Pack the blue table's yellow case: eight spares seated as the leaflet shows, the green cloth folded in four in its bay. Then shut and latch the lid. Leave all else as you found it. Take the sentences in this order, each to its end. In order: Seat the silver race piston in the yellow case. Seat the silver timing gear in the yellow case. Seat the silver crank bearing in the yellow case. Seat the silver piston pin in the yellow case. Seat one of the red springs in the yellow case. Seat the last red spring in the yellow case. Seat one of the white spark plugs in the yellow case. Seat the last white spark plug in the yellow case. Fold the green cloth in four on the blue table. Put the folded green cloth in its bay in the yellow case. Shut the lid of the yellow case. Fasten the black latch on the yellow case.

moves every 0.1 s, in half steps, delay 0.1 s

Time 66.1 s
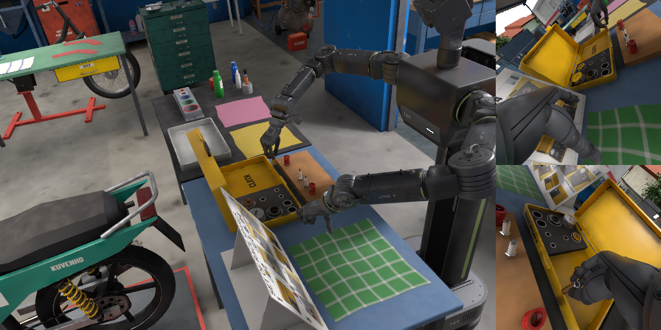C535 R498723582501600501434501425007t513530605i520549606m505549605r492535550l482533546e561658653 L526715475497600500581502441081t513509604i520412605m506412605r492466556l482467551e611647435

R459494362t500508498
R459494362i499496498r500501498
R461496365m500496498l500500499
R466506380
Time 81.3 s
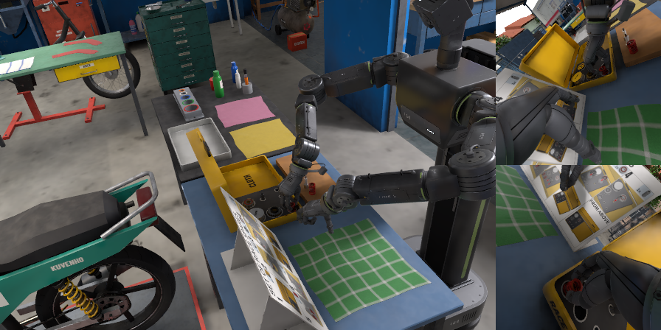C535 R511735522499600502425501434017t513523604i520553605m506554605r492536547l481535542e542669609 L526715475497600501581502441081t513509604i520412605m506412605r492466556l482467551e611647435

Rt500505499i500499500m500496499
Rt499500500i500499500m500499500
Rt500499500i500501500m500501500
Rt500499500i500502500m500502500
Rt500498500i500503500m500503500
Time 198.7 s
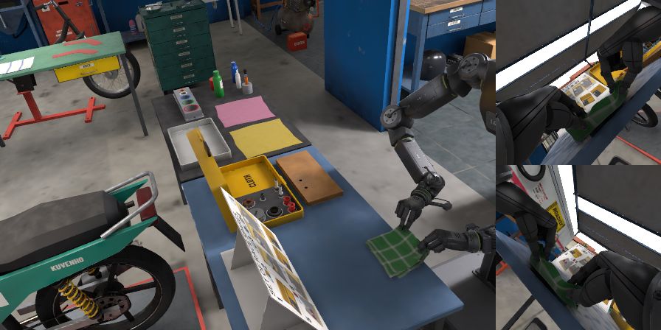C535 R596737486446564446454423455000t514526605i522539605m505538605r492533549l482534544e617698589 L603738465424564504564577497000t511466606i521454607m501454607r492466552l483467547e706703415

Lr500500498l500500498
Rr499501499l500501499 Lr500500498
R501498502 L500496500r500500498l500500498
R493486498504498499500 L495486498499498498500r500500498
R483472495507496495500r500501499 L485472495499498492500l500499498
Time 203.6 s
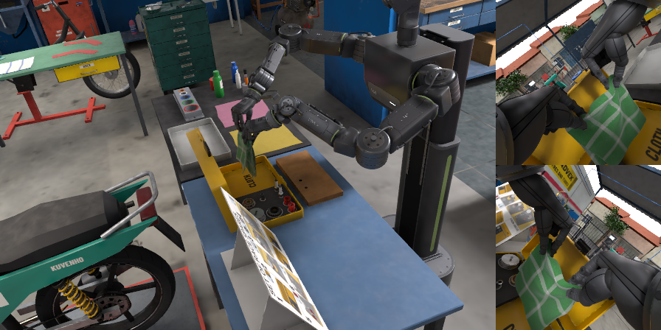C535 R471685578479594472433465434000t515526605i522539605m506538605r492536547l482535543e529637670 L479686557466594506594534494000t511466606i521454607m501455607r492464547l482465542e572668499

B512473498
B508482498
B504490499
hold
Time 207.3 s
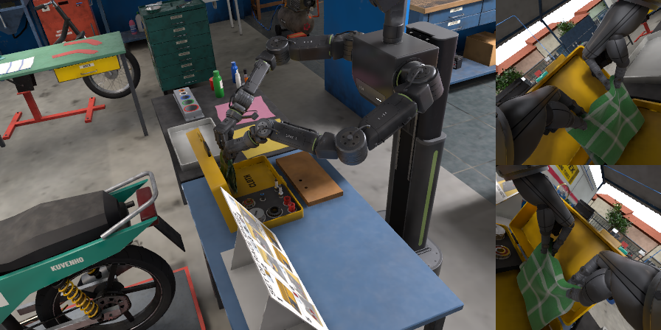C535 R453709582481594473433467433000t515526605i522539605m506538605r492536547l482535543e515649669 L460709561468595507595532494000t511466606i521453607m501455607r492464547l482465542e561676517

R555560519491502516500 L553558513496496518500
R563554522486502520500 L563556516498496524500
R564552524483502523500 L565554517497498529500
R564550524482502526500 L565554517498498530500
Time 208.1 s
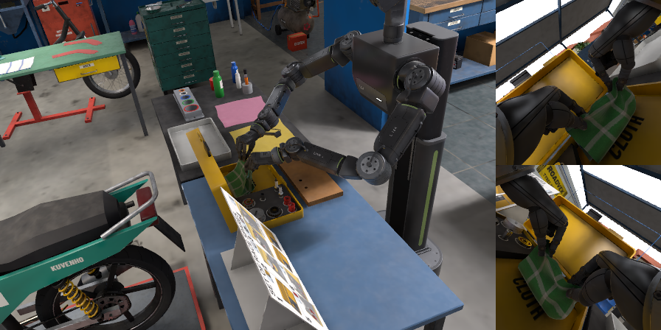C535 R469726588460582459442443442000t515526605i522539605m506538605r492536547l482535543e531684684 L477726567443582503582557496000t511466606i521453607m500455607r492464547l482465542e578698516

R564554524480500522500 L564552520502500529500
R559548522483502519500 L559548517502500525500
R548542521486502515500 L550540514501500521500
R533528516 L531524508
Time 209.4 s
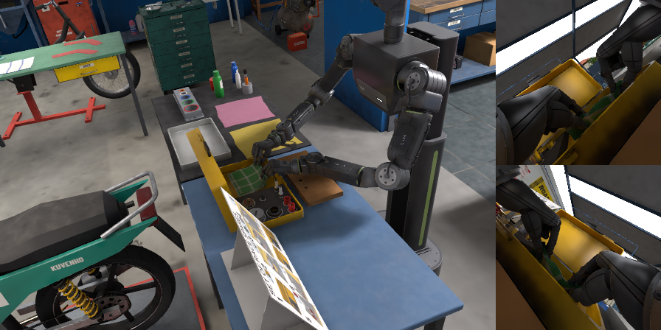C535 R481736592449570449451428451000t515526605i522539605m506538605r492536547l482535543e560710684 L489736571428569504569572496000t511466606i520453607m501455607r492464547l482465542e595713522

Rt498502499i499511501m500512500r500497505l501498504 Lt501504499i500494500m504495498r500501505l501502506
Rt498498500i498513501m500515500r500498507l501498506 Lt500510498i500492499m501492498r500501507l500502504
Rt498496500i499514499m499515500 Lt500511498i499493498m501492499
Ri499508499m499508500r500500504 Lt500509499i500496499l500500501
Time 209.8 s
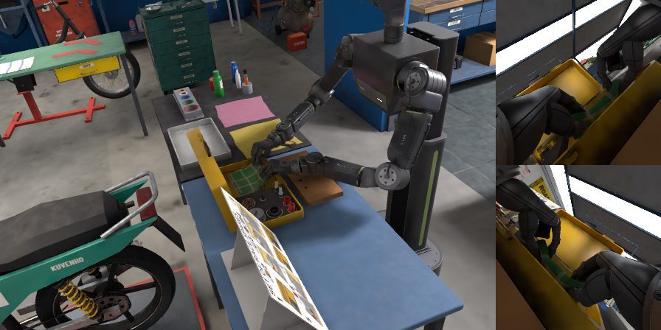C535 R481736593449570449451428451010t513527604i520550606m506550605r492534553l482533547e560710684 L489736571428569504569572497010t513470605i520447606m505449605r492466553l482467547e596712522

Ri500503500m500502500 Lt500504500i500499499m500498500r500500502l500500501
Rl500500501
R506494500t500496500i500503500m500503500 L506496500t500505500i500497500m500497500l500500501
R514484504i500503500 L514486504499500498500t500505500l500500501
R524474507502500499500 L524476507t500506500l501500501
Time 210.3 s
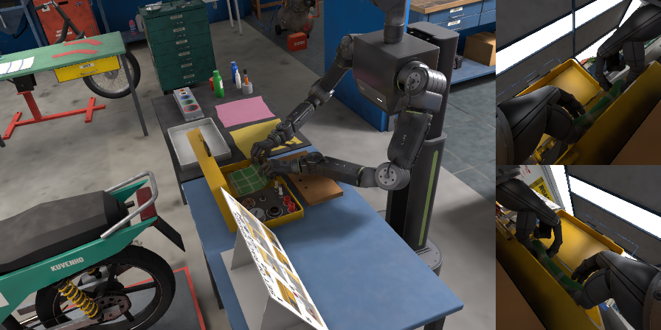C535 R481736592449570449451428451018t513524604i520555605m505555605r492534555l482533550e560710684 L489736571428569504569572496019t512476604i520445605m505445605r492466555l482467548e596712522

R533464510503500497500 L534464511501500496500l501500502
R536458511504500494500 L536458513500500494500t500500501
R533454510507500491500 L534454511500500489500
R528450507512498487500 L526450508500500483500t500498500e481476471
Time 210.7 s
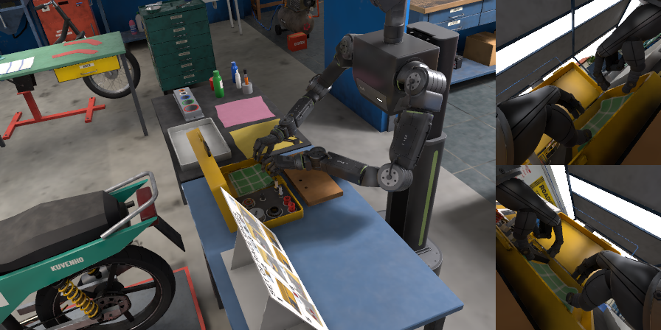C535 R486732594450571450450429450024t512521604i520558605m505558605r492534555l482533550e558705690 L493732572430571504571571497027t512482604i520442605m505442605r492466555l482467550e597712519

R520442503519498481500 L519444506499502473500
R517440505524498477500 L515440505499502466500
R514440504525500474500 L515440505498502465500
R515450505522500477500 L513446506499502468500
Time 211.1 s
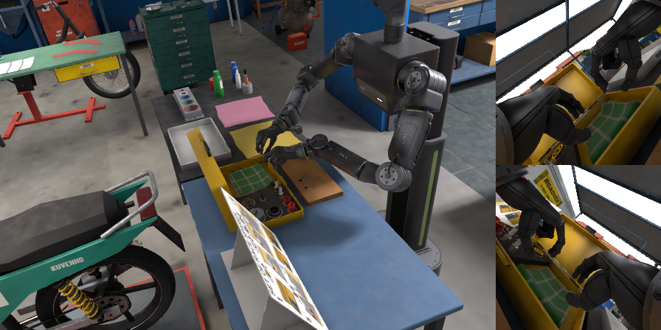C535 R489723595456579456444438444024t512521604i520558605m505558605r492534555l482533550e547691697 L497724573439579503579561496025t513480604i520442605m505442605r492466555l482467550e593707515

R513460502517498481500 L512458504500502475500
R511474500512498487500 L508472504498502484500
R506484500 L505484502
hold
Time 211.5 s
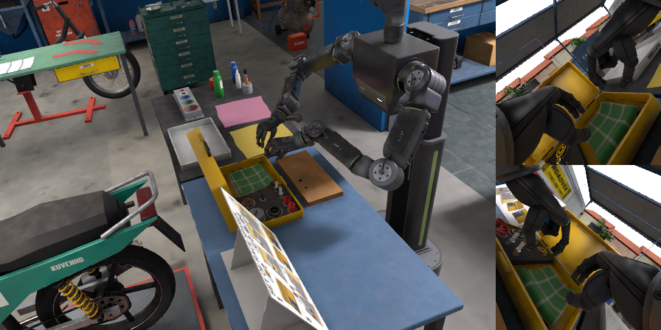C535 R491717596466587465438451438024t512521604i520558605m505558605r492534555l482533550e540681698 L499717574452588504587548495025t512480604i520442605m505442605r492466555l482467550e587703513

hold
hold
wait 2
L503500497
R503498497 L502500495
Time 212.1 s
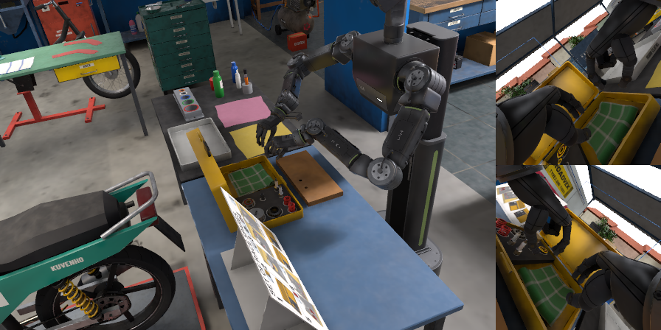C535 R491716596467588466438453437024t512521604i520558605m505558605r492534555l482533550e539680698 L499716574453588503588547495025t512480604i520442605m505442605r492466555l482467550e586702513

hold
hold
hold
hold
R492488494501502497500 L508494487t500506500i500494500m500493500
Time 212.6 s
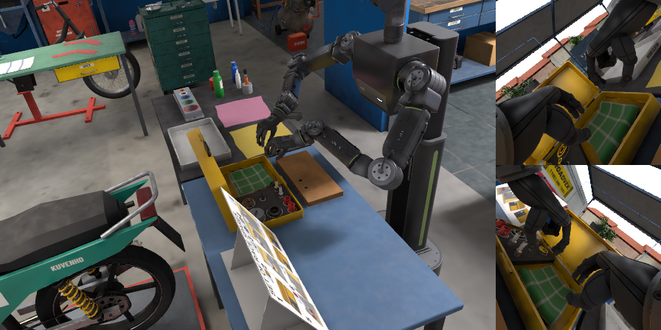C535 R492716596467588466438453437024t512521604i520558605m505558605r492534555l482533550e539680698 L499716574453588503588547495025t512480604i520442605m505442605r492466555l482467550e586702512

R479474488502504495500e475482483 L515490469t500512500i500488500m500488500
R458452477506508494500e456472467 L524482441t500516500i500483500m500483500
R441434466507510491500 L531478415t500518500i500482500m500482500
R427418456511512488500 L536474392t500518500i500482500m500482501e558456414
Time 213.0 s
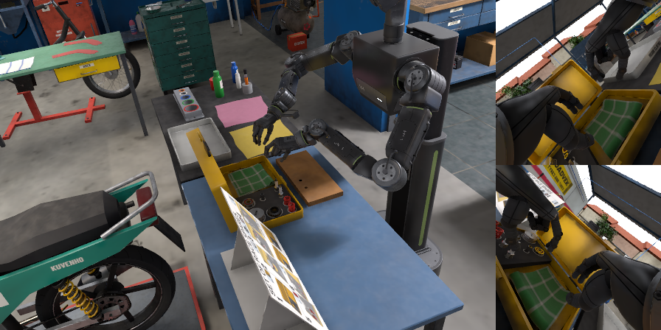C535 R487711594469590469435456438024t512521604i520558605m505558605r492534555l482533550e536678696 L501714569453588503588547495051t512492605i520428605m506429605r492466555l482467550e589701509

R418408453512514485500 L538474380t500516499m500485500e568444406
R413404452512516485500 L537478372499500492500i500492499
R413402452512516485500 L532482370499500485500
R413402452512516485500 L527486367498502477500
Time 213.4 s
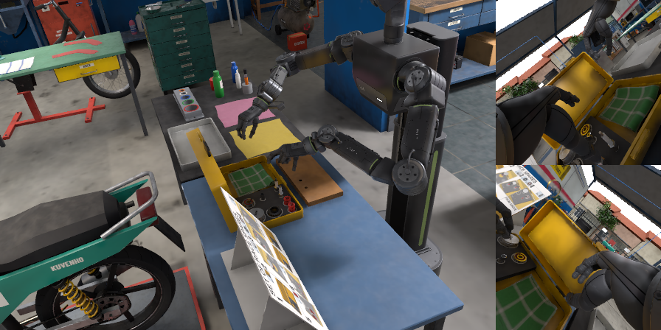C535 R474698586474594477427465441024t512521604i520558605m505558605r492534555l482533550e525671685 L507711549454589503589546495081t512510603i520412605m506412605r492466555l482467550e599693495

R411400453512516487500 L523490367497502473500
R411400451512516487500 L520494366498502471500i500499500
R411402453512516487500 L520494366498502471500
R411410453512516485500 L518494366498502471500
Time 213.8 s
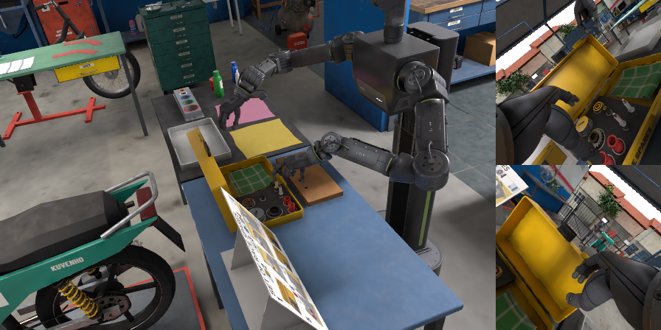C535 R459682579481597485419476446024t512521604i520558605m505558605r492534555l482533550e517662669 L511710528468595503594532493081t512511603i520411604m506411605r492466555l482467550e608679483

R412420455512516485500 L519494368496502472500
R411444459509512490500 L517496375497502473500
R413468463505508496500 L516496384498502475500
R420500471 L514496408500502481500
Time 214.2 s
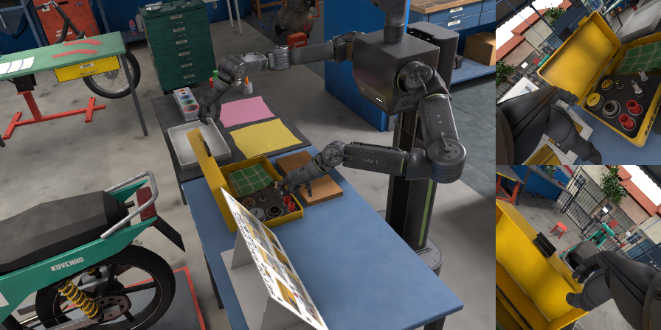C535 R445670571488599493414486451024t512521604i520558605m505558605r492534555l482533550e513650648 L514710506483599501598517492081t512511603i520411604m506411605r492466555l482467550e614668478

R433524479 L510496433499500485500e504480494
R458542489 L506498464e497486497
R481552500
R496554506501502502500
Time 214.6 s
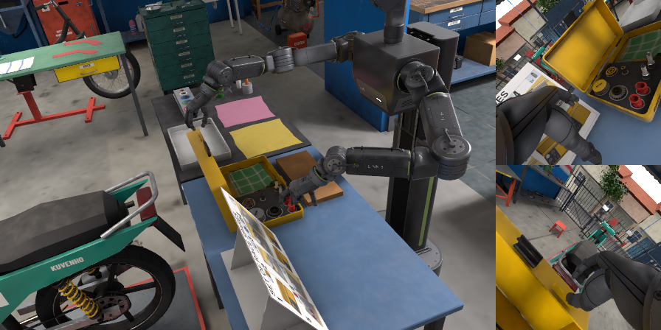C535 R435673567488599493414486452024t512521604i520558605m505558605r492534555l482533550e516646631 L515710495491600501599509491081t512511603i520411604m506411605r492466555l482467550e616664476

R503548509
R506530506
hold
R505504502
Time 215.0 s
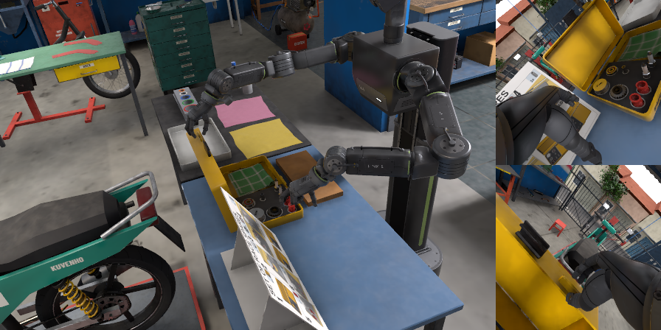C535 R435680567488599494413486452024t512521604i520558605m505558605r492534555l482533550e516650632 L515710495491600501599509491081t512511603i520411604m506411605r492466555l482467550e616664476

hold
hold
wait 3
R503500508 L501498504
R503498509 L502498506
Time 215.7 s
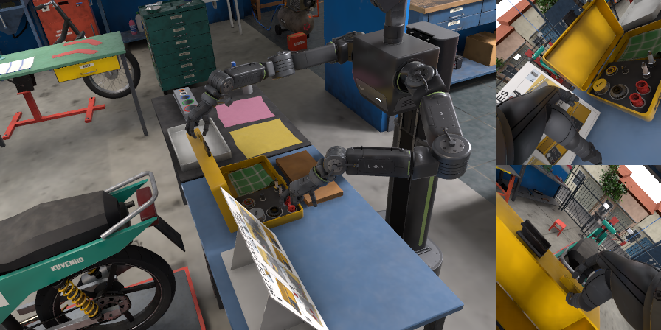C535 R435681567488599494413486452024t512521604i520558605m505558605r492534555l482533550e515651632 L515710495491600501599509491081t512511603i520411604m506411605r492466555l482467550e616664476

hold
hold
hold
R503500503 L501498502
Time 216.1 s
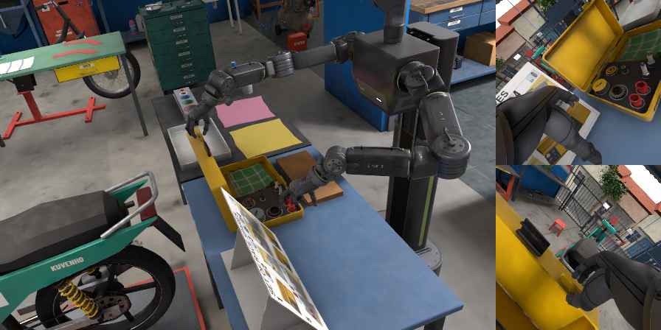C535 R435681568488599494413486452024t512521604i520558605m505558605r492534555l482533550e515651633 L515710495491600501599509491081t512511603i520411604m506411605r492466555l482467550e616664476

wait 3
Rt500503500i500496500m500497500
Rt500505500i500495500m500496500
Rm500496500
Rt500504500i500497500m500496500
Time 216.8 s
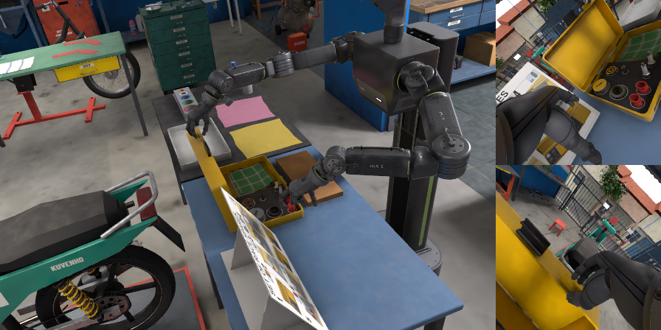C535 R435681568488599494413486452018t513524604i520554605m505555605r492534555l482533550e515651633 L515710495491600501599509491081t512511603i520411604m506411605r492466555l482467550e616664476

Rm500499500
Rt500499500
Rt500502500i500498500m500499500
Rt501508498i499495499m500496499r500500498l500500499
R508496506t500501500i499500500m500498500r500499500l500499500
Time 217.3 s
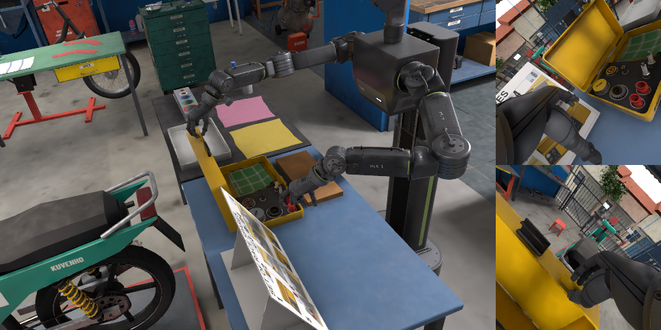C535 R435681568488599494413486452013t513527604i520552605m505553605r492534555l482533550e515651633 L515710495491600501599509491081t512511603i520411604m506411605r492466555l482467550e616664476

R520494510i500501500r500500501e495500529
R542492517499500503500r500500501l500500501e489508559
R569492527498500505500
R590492534494500506500
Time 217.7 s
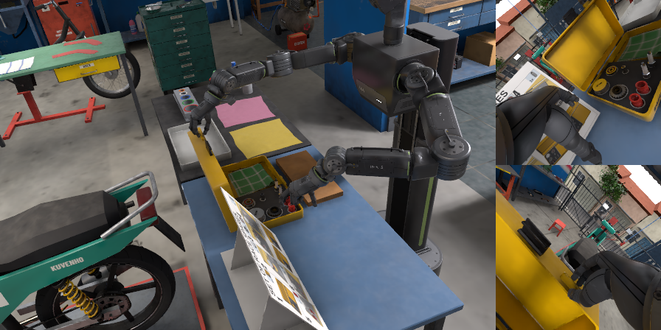C535 R438680569487599494413485452012t513527604i520553606m505552605r492534556l482533550e514651637 L515710495491600501599509491081t512511603i520411604m506411605r492466555l482467550e616664476

R603500538491500512500i500498499
R605506539489498517500
R600514537487498524500
R592518533485498529500i500498500
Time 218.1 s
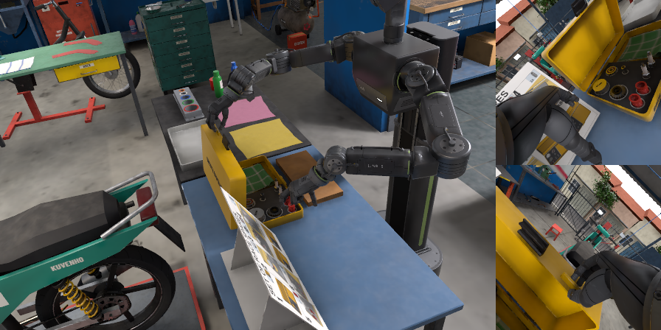C535 R453680575479597489415476453012t513527604i520553605m505552605r492534555l482533550e514656656 L515710495491600501599509491081t512511603i520411604m506411605r492466555l482467550e616664476

R585524531482500532500e526546584
R582528528480500535500
R580534529480500535500
R578536528480498535500
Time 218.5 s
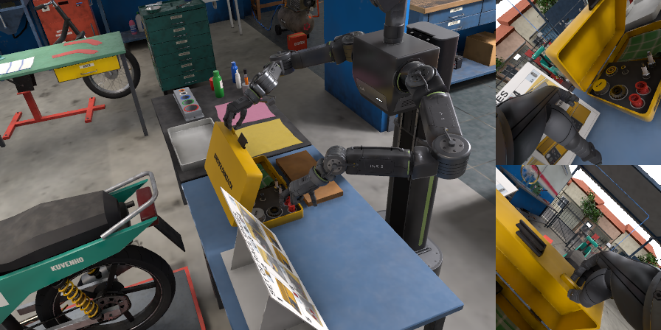C535 R466684579462590480421457457012t513527604i520551605m505552605r492534555l482533550e518664670 L515710495491600501599509491081t512511603i520411604m506411605r492466555l482467550e616664476

R575540526480498535500
R573544525480498535500i500501500
R568550525480500535500
R564554524480500535500e550564533
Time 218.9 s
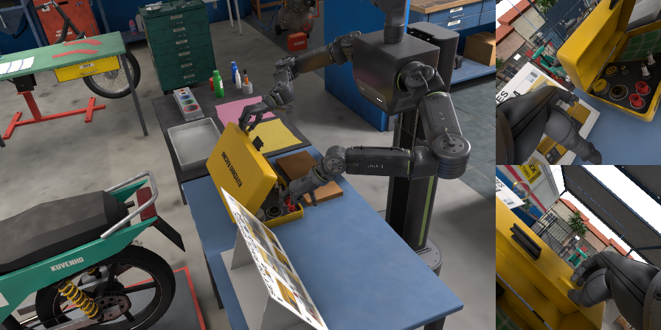C535 R477690583445578470432438462012t513527604i520551605m505552605r492534555l482533550e524674680 L515710495491600501599509491081t512511603i520411604m506411605r492466555l482467550e616664476

R563560522478502533500e552564528
R561566523477504531500
R563576522477506530500
R563586522475506526500
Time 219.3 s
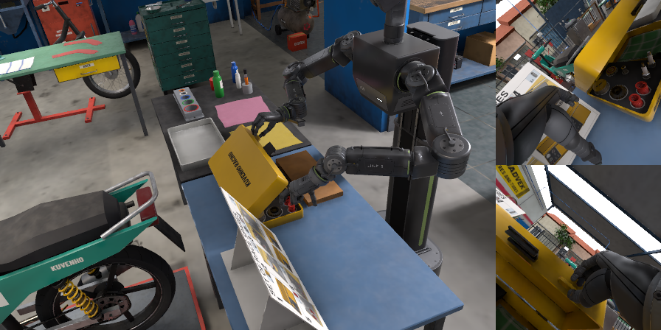C535 R487700586432563463444422471013t513526604i520552605m505552605r492534555l482533550e533685685 L515710495491600501599509491081t512511603i520411604m506411605r492466555l482467550e616664476

R562596520476506521500
R555600519477508514500e552560492
R545594514480508509500e548556487
R536584511e548550485
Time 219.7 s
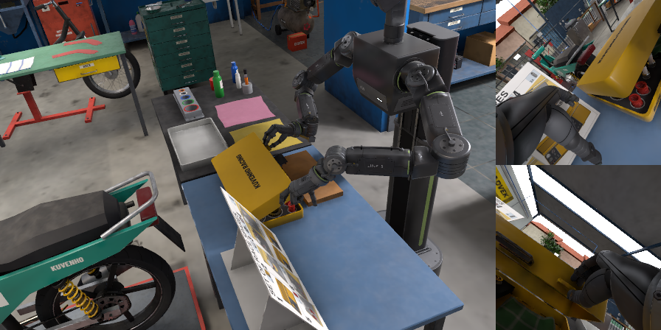C535 R496715589424550458452414484014t512525605i520552605m505552605r492534555l482533550e543696686 L515710495491600501599509491081t512511603i520411604m506411605r492466555l482467550e616664476

R524568508493504498500t501502500e541538490
R518554509500502494500t501503500
R513542506503500490500
R510536505506500487500
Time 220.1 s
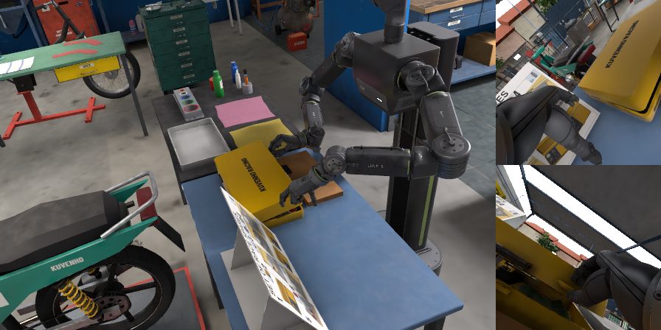C535 R500726591424549458451414489014t513525605i520552605m505552605r492534555l482533550e549703684 L515710495491600501599509491081t512511603i520411604m506411605r492466555l482467550e616664476

R508530504508500487500t500504499
R505530502508500487500t500502499
R505528502507500489500t500499500
R505524502506500492500
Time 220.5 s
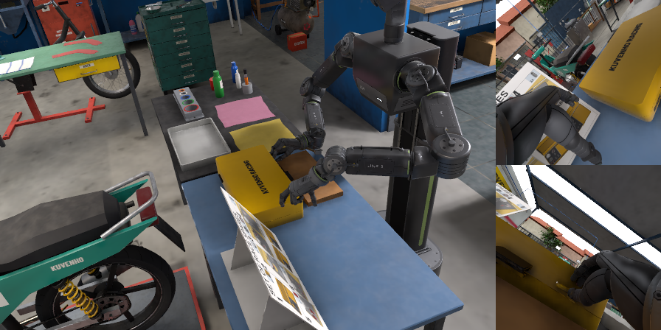C535 R501731591427556460445418485010t513529604i520552605m505551605r492534555l482533550e551704684 L515710495491600501599509491081t512511603i520411604m506411605r492466555l482467550e615664476

hold
hold
hold
hold
hold
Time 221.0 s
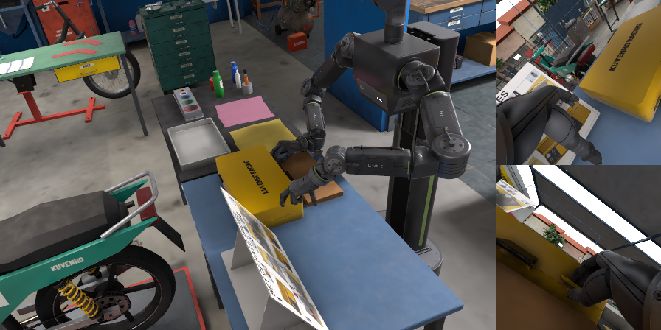C535 R502734591429559461443420484013t513527605i520552605m505553605r492534555l482533550e551704684 L515710495491600501599509491081t512511603i520411604m506411605r492466555l482467550e615664476

hold
Rm501499500
hold
R501500502t500499500
R508496504t500494500i500506500m500506500 L493498509
R517486507t500488500i500512500m500513500 L480498520
R525470504t500484500i500516500m499518500 L456500539
R525450498t500482500i500518500m499518500 L432500560
R519442487t500481500i500518500m500517500e489494500 L409500579
